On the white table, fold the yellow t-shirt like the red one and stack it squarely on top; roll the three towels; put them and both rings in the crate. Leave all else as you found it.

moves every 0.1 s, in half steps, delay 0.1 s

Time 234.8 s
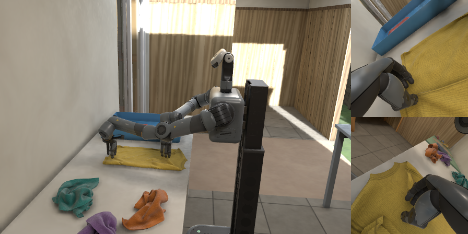C518 R495696675500600500499500400026t517526624i525568624m506568624r486568621e544637771 L412696671500600500506500400026t517474624i525432624m506432625r486432621e491637615

R502496518t500498500 L501496516500502500500r500498500
R497480514500502500500r500501500 L503482506i500499500m500499500
R495462512 L504464498
R493452511500504500500 L505456491
R495452510500506500500 L507454491
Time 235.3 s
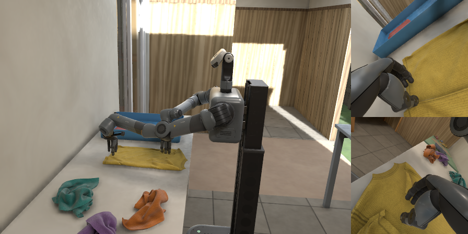C518 R494691679500600500498499400030t517524623i526570624m506570624r485570621e547632773 L412691673500600500505500400030t517476624i526430624m506430625r485430621e491637615

R495454512 L507456493
R495456512500504500500 L505460493
R497472506 L502474496
hold
hold
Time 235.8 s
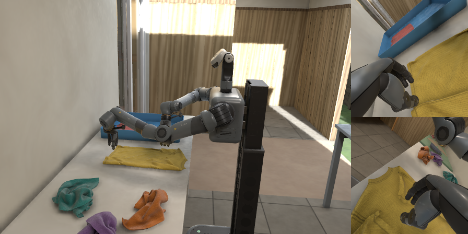C518 R493681682500600499494499400030t517524623i526570624m506570624r485570621e548625776 L413682671500600500505500400030t517476624i526430624m506430625r485430621e492640611

hold
R478492526500506500500 L527492488e513534461
R458484550500514500500 L556486473e523560424
R453480558500516500500 L569486464500498500500e531562415
R455480558500516500500 L571484464e534552427
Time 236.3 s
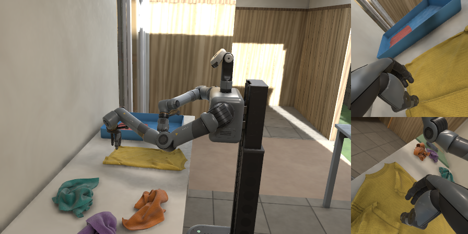C518 R487679689500600499488499401030t517524623i526570624m506570624r485570621e549622776 L421680668499600500506500400030t517476624i526430624m506430625r485430621e494646603

R453480560500516500500 L571484467502498498500
R451480563500516500500 L570484470
R451480563502516500500e502478502 L567484468500498498500
R453480558502516500500e498480500 L567484466
R453480558500516500500 L567484464
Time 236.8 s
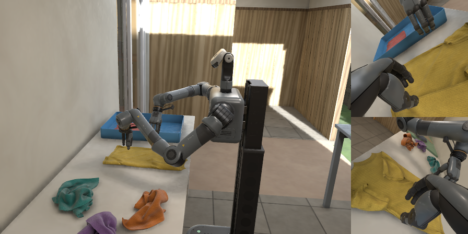C518 R474674705500600500473500404030t517524623i526570624m506570624r485570621e552616778 L439676659499600500508500400030t517476624i526430624m506430625r485430621e504659587

R453484556500514500500 L567484468
R445494535500508500500 L568494492
R437504512 L568504518500504498500
R434510502 L569508528500506498500
R434510500 L569508528500506498500
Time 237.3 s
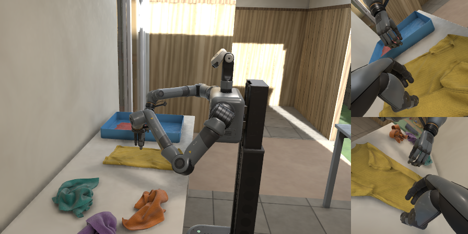C518 R460672714501600499465500406030t517524623i526570624m506570624r485570621e547618776 L457674656500600500506500400030t517477624i526430624m506430625r485430621e514666579

R434508500 L569508528500506500500
R436508500 L571506530500508500500
R436508500 L569506530500508500500
R434508500500502502500 L569508530500506498500
R434510500 L567508528500506498500e525518508
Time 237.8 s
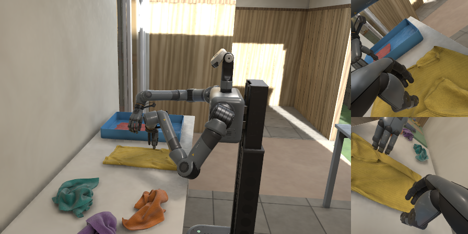C518 R442674714501600500466500406030t517524623i526570624m506570624r485570621e532626769 L476676664499600500500500400030t517477624i526430624m506430625r485430621e521671579

R436510500 L569508528500506500500e527518510
R436508500 L569506528500506500500
R440510499 L565508528500506500500
R455518492500498500500 L545516534502506500500
R473528486 L526524540502506498500
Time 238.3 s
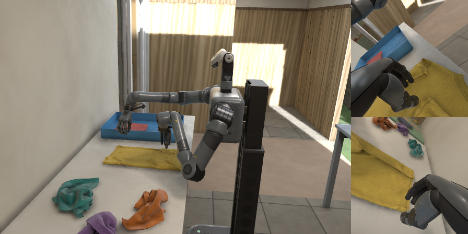C518 R425677714501600500465500406030t517524623i526570624m506570624r485570621e518628758 L493679672499600500495500400030t517477624i526430624m506430625r485430621e527674581

R482532483500498502500 L514526541500506498500
R484532483500496502500 L512526541500504500500
R484530481e482504478 L514526541500504500500
R484530481500496500500 L514528541500504500500
R484532481 L514526541500504500500
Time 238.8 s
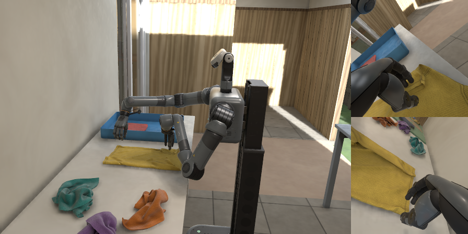C518 R420686709500600500468500405030t517524623i526570624m506570624r485570621e512631750 L497686683500600500490500400030t517477624i526430624m506430625r485430621e526675586

R486530483500498502500 L513526537500504502500
R493518489 L508516523
R498504496 L503504508502502500500
hold
R500500500
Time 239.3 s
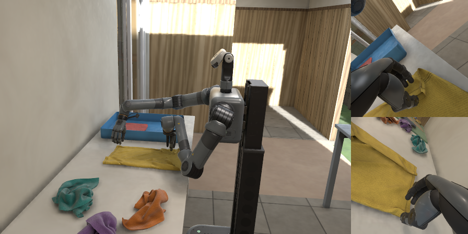C518 R417691707500600500470500405030t517524623i526570624m506570624r485570621e509632745 L500690690500600500487500401030t517477624i526430624m506430625r485430621e526676591

L500500500
Le474482482
Le444462463
Le430448454
Le430442458
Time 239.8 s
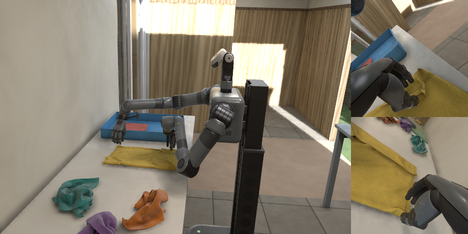C518 R417691707500600500470500405030t517524623i526570624m506570624r485570621e509632745 L500690690500600500487500401030t517477624i526430624m506430625r485430621e520672587

Le434436464
Le437432469
Le442430477
L500500498e463452485
Le487480493
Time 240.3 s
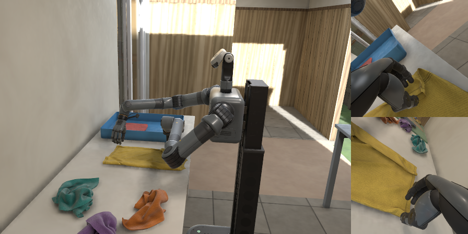C518 R417691707500600500470500405030t517524623i526570624m506570624r485570621e509632745 L500690690500600500487500401030t517477624i526430624m506430625r485430621e503655578

L500500500
hold
hold
R500506500500498500500 L500506498
R498514500500496500500 L500512496498498500500t500501500i500499500m500499500
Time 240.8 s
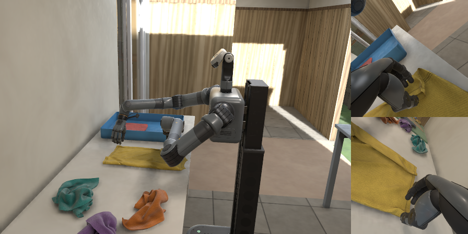C518 R417691707500600500470500405030t517524623i526570624m506570624r485570621e509632745 L500690690500600500487500401030t517477624i526430624m506430625r485430621e501652577

R498516500498496500500 L499516494
R498516500 L499516494498500500500r500499500
R500516500498498500500 L497516494
R500516500498496500500 L500514496498500500500
R500512500 L500512496
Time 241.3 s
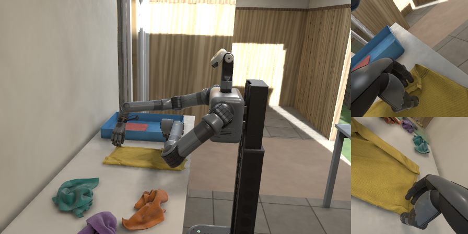C518 R417695707500600498473498404030t517524623i526570624m506570624r485570621e507634742 L499694688500600499488499401032t517477624i526429624m506429625r485429621e502653576

R498510500 L500510498
R500510500 L500508500
R500510500 L500508502
R500510500 L500508500
R500508500t500502500i500499500m500498500r500498500 L500508500t500498500i500502500m500502500r500502500
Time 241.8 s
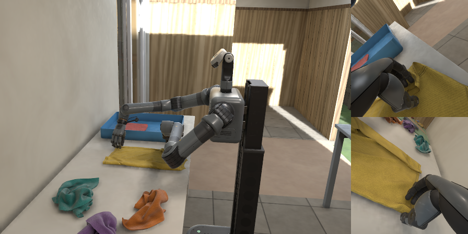C518 R417698707500600498474498404030t517524623i526570624m506570624r485570621e507634740 L499697688500600498488498401032t517477624i526429624m506429625r485429621e503654576

R500506498t500503500m500499500r500495500 L500506502t500496499m500501500r501506500
R500502498t501509498i500496499m500498499 Lt500497500m500502500r500503500
R500500498t500502500i500497500m500498500r500498500 L500502502t500495499i500502500r500504500
R498500496t500508498i500496499m500497499r500498500 L500502504t501485496i499508498m500504499r500503500
R498500496t501518494i499491497m500494498r500498500 L500502504t503474491i499514496m500508498
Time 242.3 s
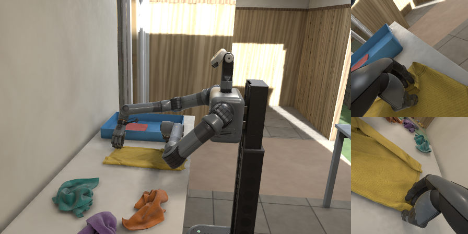C518 R417699706500600498474498404022t517529623i525567624m506567624r486566621e506635740 L499698689500600499488499401024t517472623i525432624m506432624r486434621e503654577

R500500496t503531487i499484495m500491497r500497500 L500502504t503474490i499515495m500508497r500502500
R500500496t503525489m500492498 L500502504t503480491i499513496m500508498r500503500
R500500496t502515493i499490497m500494498r500497500 L502500504t502486494i499511497m500506499r500504500
R500498496t503514494i499487496m500494499r500496500 L502500504t502488495i499512496m500505499r500504500
R500500496 L500500504t502489496i499512496m500505499r500504500
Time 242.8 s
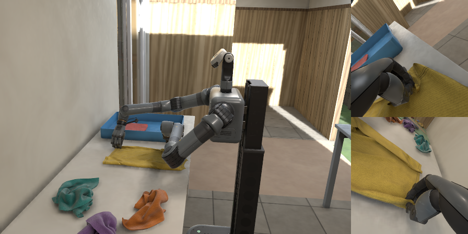C518 R417699705500600498474498404000t517547617i525560622m506560622r486562621e506635739 L500698690500600498488498401000t518449616i525442622m506442622r486439621e503655578

R500500496t503515493i499486495m500493498r500497500 L500500504i499513495r500504500
R500500496t503516492i499485494m500492497r500497500 L501500506t503488495i499514495m500505499r500504500
R498500496t503517492i499484495r500497500 Lt503488494
R498500496 L500500504t503487493i499515494m500505498r500503500
Ri499484494m500492497 L500500504t503485492i499516494m500506498
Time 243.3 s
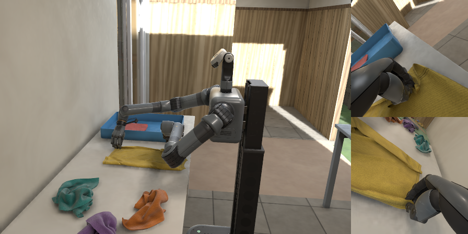C518 R416699704500600498474498404000t517547618i525560624m506559623r487557621e506635738 L500698691500600498488498401000t517449617i524443623m506444622r487444621e502655579

R500498496t504518491i499483493m500491497r500498500 L501500506
Li499516493m500506498r500501500
Rt504519490 Lt504484492i499516493m500506498r500501500
Ri499482493m500491496r500499500
Lt504483491i499517493m500507497r500501500
Lr500502500
Rt504520490m500490496
Rr500499500 Lt504482490i499517492m500507497
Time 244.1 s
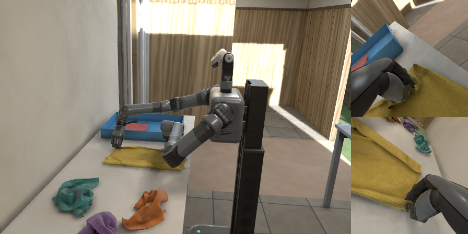C518 R416699703500600498474498404000t517547619i525559624m506558624r487554621e506635738 L500698692500600498488498401000t517449618i524444624m506446623r487448621e502655580

hold
Rt504521489i498481492
Li499518492
hold
R500494498 L500490496m500508497
R499488494502500500500 L501476490
R499484492 L499468488
R501484492 L499468488502500500500t504481490r500501500
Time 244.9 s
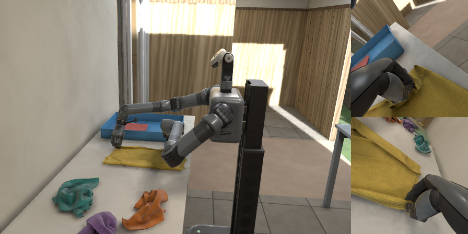C518 R416698703500600499474499404000t517547619i525559624m506558624r487554621e506635738 L500694691500600498488498401000t517449619i524444624m506446623r487448621e502654579

R499484492 L499468488
R499484492502500500500 L499468488
R499484492 L499468488m500508496
R499484492 L499468488i498519492
R499488490 L498478480
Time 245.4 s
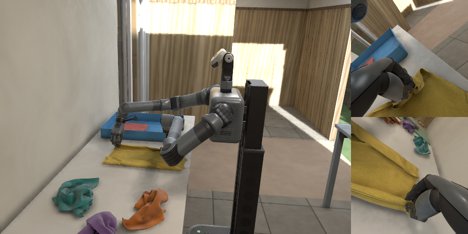C518 R416694701500600500474500404000t517547619i525559624m506558624r487554621e506633739 L499686687500600499488499401000t516449619i524444624m506446624r487449621e500651576

R499494486 L499488472t504481489
R501498484 L499496466t505480489r500501500
R501498484 L497496466
R499498484 L497494468m500509496
R499496484 L497494468
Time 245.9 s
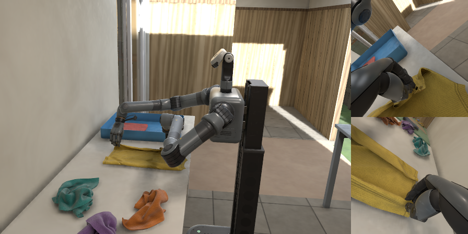C518 R416692697500600500474500404000t517547619i525559624m506558624r487554621e505633739 L499683680500600499488499401000t516449619i524444625m506446624r487450621e502648569

R499496484 L499496466i498519491
R501498484 L499496466
R501498484 L497494466
R499496486 L497494466
R499496486e494492497 L497494468
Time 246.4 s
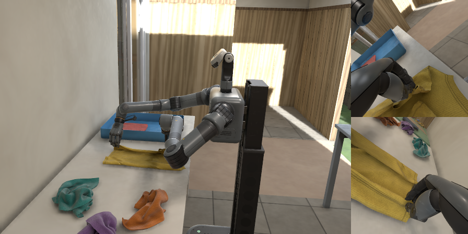C518 R415691693500600500474500404000t517547619i525559624m506558624r487554621e505633737 L498682670500600499488499401000t516449619i524444625m506447624r487450621e505646560

R499498486 L497496468500500500500
R499500486 L499506468
R501506486 L499516470
R501510486 L498520472
R499510486 L498522472
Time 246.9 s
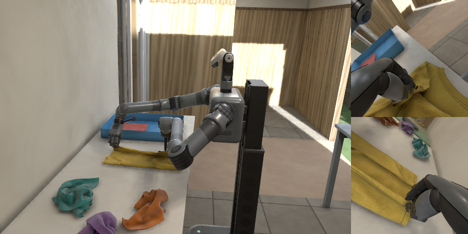C518 R415692689500600500474500404000t517547619i525559624m506558624r487554621e504632736 L498683662500600500488500401000t516449619i524444625m506447624r487450621e510643552

R499510486 L498522472
R499508486 L499522472
R501510488 L499522470
R499508488 L499522472
R499510486 L498522472
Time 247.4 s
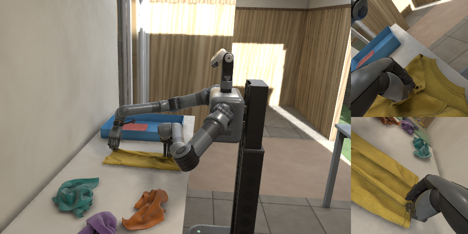C518 R415694685500600500474500404000t517547619i525559624m506558624r487554621e503634733 L497689654500600500488500401000t516449619i524444625m506447624r487450621e516641546

R499508486 L498520472
R501506492 L498512482
hold
R500500500
L500500500
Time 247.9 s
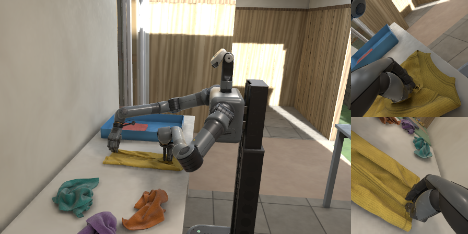C518 R415696683500600500474500404000t517547619i525559624m506558624r487554621e503634732 L497692650500600500488500401000t516449619i524444625m506447624r487450621e519640542

hold
hold
hold
hold
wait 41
L496502496
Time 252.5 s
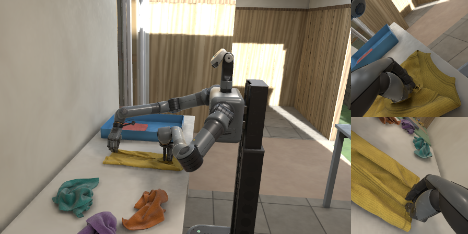C518 R415696683500600500474500404000t517547619i525559624m506558624r487554621e502634732 L496693650500600499488499401000t516449619i524444625m506447624r487450621e519640542

R500502500 L491502493
L489504491
R500502500 L489504491
R500502500 L491502493
L491502493
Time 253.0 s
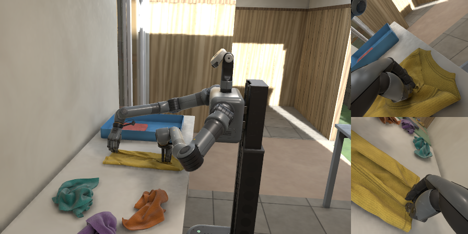C518 R415696683500600500474500404000t517547619i525559624m506558624r487554621e502634731 L494693648500600499488499401000t516449619i524444625m506447624r487450621e520639541

R502502500
hold
hold
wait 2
R500500496t504518491i499483493m500490496 L500500496
R499500492t503515493i499485494m500491496 L499502492t503488494i499515494m500506497r500499500
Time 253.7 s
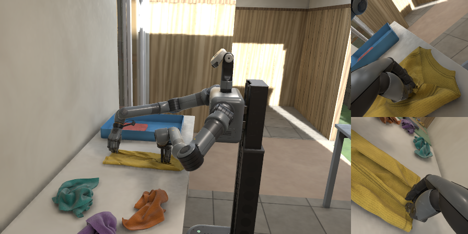C518 R415697683500600500474500404000t517547619i525559624m506558624r487554621e503635731 L493694647500600499488499401000t516449619i524444625m506447624r487450621e520638541

R499500490t502508497i499489496m500494498r500501500 L499502490t501505501i500503498m500498499r499493500
R499500490t501496501i500496498m500499499r500505500 L501500490t500513504i500499500m500497501
R499500490t500485504i500503500m500504500r499508500 L501500490t500521504i501493500m500490501r499490500
R499500490t500485504i500501500m500503500 L499502490t501515504i500497500m500495501r500496500
R499500486t500484503i501506501m500506500r499507500 L499502488t500512501i501493500m500493500r499493500
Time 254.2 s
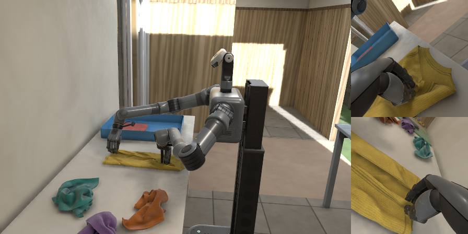C518 R415697680500600500474500404005t517539622i525560624m506560624r486559621e502635730 L493694645500600499488499401007t517464623i525441625m506441624r486441621e521637539

R498500482t500494501i500503500m500503500r500503500 L499500486t500503500i500498500m500498500r500497500
R498500480t500496500i500504500m500504500r500504500 L499500484t500504500i500495500m500495500r499494500
R498498482r500502500 L499500484t500502500i500498500m500498500r500497500
R498498482t500497500i500503500m500503500r500503500 L499500484t500504500i500496500m500496500r500496500
R498500482 L499500484i500498500m500498500
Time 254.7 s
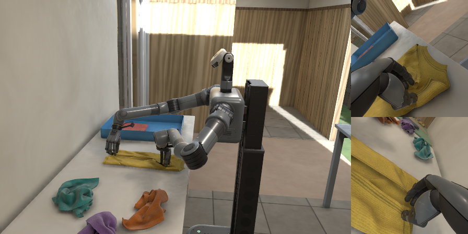C518 R414697676500600500474500404021t517528624i525565624m506565624r486565621e501635727 L493694641500600499488499401020t517471623i525435625m506435624r486435621e523634537

R498500480t500497500i500503500m500503500r500503500 L499500484t500504500i500497500m500497500r500497500
R498500482r500503500 L498500482i500498500m500498500
R498500482t500497500i500503500m500503500r500503500 L499498484t500503500i500497500m500497500r500497500
R501498484500502498500 L499496484500498500500
R504484496500506498500 L495486486500492500500
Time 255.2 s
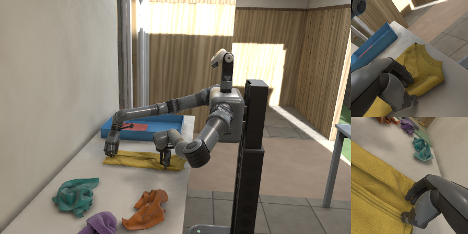C518 R414697671500600500474500404027t517525624i526569624m506569624r485569621e500635724 L492694637500600500488500401028t517475623i525431625m506431624r485431621e526631534

R509470509500508500500 L491472489500484500500
R511464515500510502500e512492549 L491462491500482500500
R513464515500512500500 L491464495500482500500e530528495
R511466511500510500500 L492468501500486500500e554610515
R509472509500508500500 L492474497500488500500e575666548
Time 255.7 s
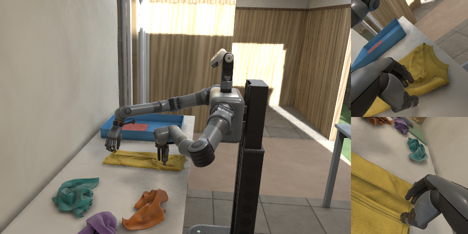C518 R416689673500600500465500406030t517524624i526570624m506570624r485570621e502633732 L490686634500600500502500400030t517476623i526430625m506430624r485430621e530629532

R507476507500508500500 L489476491500486502500e584682589
R507476509500508498500 L489476489500486502500e580674627
R507476511500506500500 L491478491498486500500e564644653
R507476511500506500500 L493478493498486498500e545606661
R505486508500506500500 L498486496e523560618
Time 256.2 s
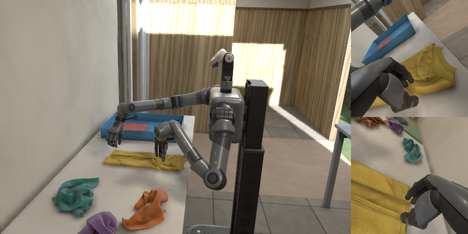C518 R418682675500600500459500409030t517524624i526570624m506570624r485570621e505631739 L487680631500600501515501401030t517476623i526430625m506430624r485430621e550672557

R502494502 L500494500498498500500e505522554
hold
L498498500498500500500
hold
L500500502
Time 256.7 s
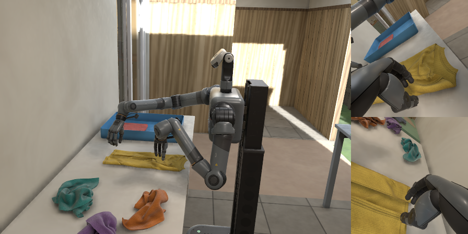C518 R418681676500600500457500410030t517524624i526570624m506570624r485570621e505631741 L487678631500600500518500402030t517476623i526430625m506430624r485430621e553680572

B494500500
B480500500
B464500501
B455500501
B455500501
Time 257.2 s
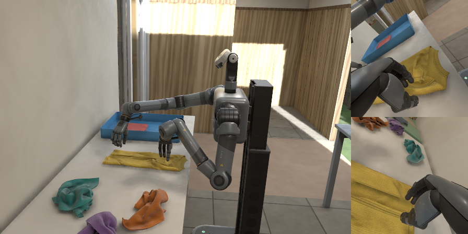C518 R428682675501600500457500410030t517524624i526570624m506570624r485570621e513631740 L497679630501600500517500402030t517476623i526430625m506430624r485430621e561680572

B464500501
B480500501
hold
hold
hold
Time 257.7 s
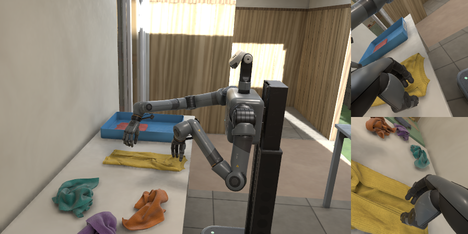C518 R441681673500600500457500410030t517524624i526570624m506570624r485570621e528631738 L510678629500600500518500402030t517476623i526430625m506430624r485430621e576680570

hold
hold
hold
hold
hold
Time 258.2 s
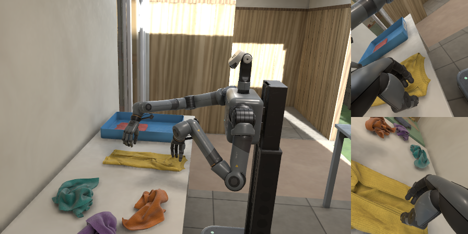C518 R441681673500600500457500410030t517524624i526570624m506570624r485570621e528631738 L510678629500600500518500402030t517476623i526430625m506430624r485430621e576680570

hold
R506498499500502500500 L500500500500498500500
R528500504500512500500t500499500i500501500m500501500r500501500 L494504503500492500500t500501500i500499500m500499500r500499500
R555502507500524500500t500498500i500502500m500502500r500503500 L488508505500486500500t500502500i500498500m500498500r500498500
R571500508498530502500r500502500 L487508507500482500500i500498500m500498500
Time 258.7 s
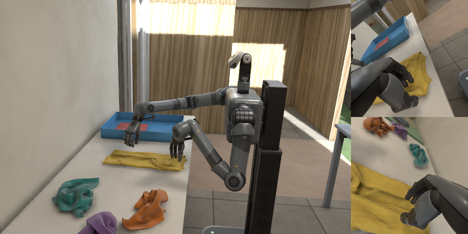C518 R445681674500600500452500412031t517523624i526571624m506571624r485571621e530631741 L509679629500600500522500402031t517477623i526430625m506429625r485429621e576680570

R573498506498532502500t500497500i500502500m500502500r500502500 L487506507500480502500t500503500i500498500m500498500r500498500
R573500504498530500500i500502500m500502500 L486508505500480502500i500498500m500498500r500498500
R570502502498530500500t500497500i500502500m500502500r500502500 L484508503500482500500t500503500i500498500m500498500r500498500
R569502504498530500500i500502500m500502500r500502500 L484508505500482500500i500498500m500498500
R571502506500532500500t500498500i500502500m500502500r500503500 L485508507500482500500t500502500i500498500m500498500r500498500
